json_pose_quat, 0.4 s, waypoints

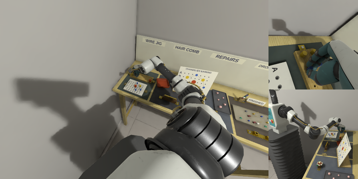R 520 -478 881, 13 -5 -99, 92 -37 14, 2, tips 15 38 124, 24 55 126, 6 54 125, -10 40 64, -21 39 58. Base. Head -40 49. Camera 70 -56 1436, 47 -42 -77, -64 -76 2
{"arm": {"position": [0.520, -0.478, 0.881], "rotation": [0.058, 0.828, 0.557, 0.038], "gripper": 0.002, "thumb": [0.015, 0.038, 0.124], "index": [0.024, 0.055, 0.126], "middle": [0.006, 0.054, 0.125], "ring": [-0.010, 0.040, 0.064], "little": [-0.021, 0.039, 0.058]}, "base": [0.000, 0.000, 0.000], "head": [-0.701, 0.849]}

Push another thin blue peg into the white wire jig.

{"arm": {"position": [0.519, -0.475, 0.899], "gripper": 0.000, "thumb": [0.016, 0.044, 0.122], "index": [0.023, 0.051, 0.125], "middle": [0.006, 0.051, 0.124], "ring": [-0.010, 0.040, 0.060], "little": [-0.021, 0.039, 0.054]}}
